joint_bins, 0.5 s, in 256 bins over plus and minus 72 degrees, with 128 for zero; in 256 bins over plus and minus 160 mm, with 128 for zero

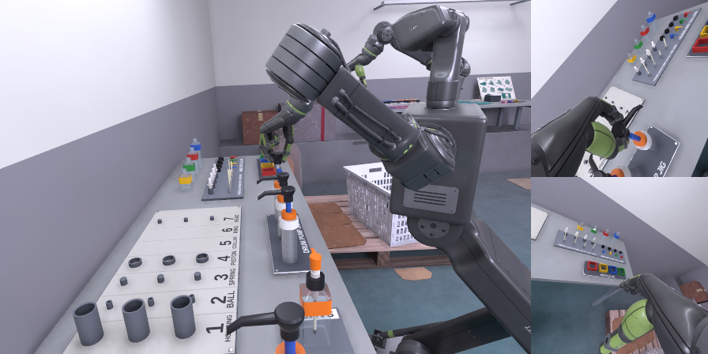R joints 21 118 23 113 117 -84 31, 327 -345 334, 0 0 -100, 100 0 0, 96, tips 15 -12 123, 21 106 124, 4 106 125, -13 107 122, -28 104 102. L joints 141 44 -112 130 90 -78 89, 391 142 194, 0 1 -100, -99 -10 0, 14, tips 15 -32 124, 24 -62 125, 7 -61 126, -10 -43 56, -22 -42 51. Torso joints 340. Base. Camera 8 879 413, 47 -82 -31, -87 -49 -4

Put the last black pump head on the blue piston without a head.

128 128 128 128 128 128 128 255 128 128 128 128 128 128 128 128 128 128 128 128 128 128 128 128 127 127 131 126 128 132 0 128 128 128 128 128 128 128 128 128 128 128 128 128 128 128 128 128 128 128
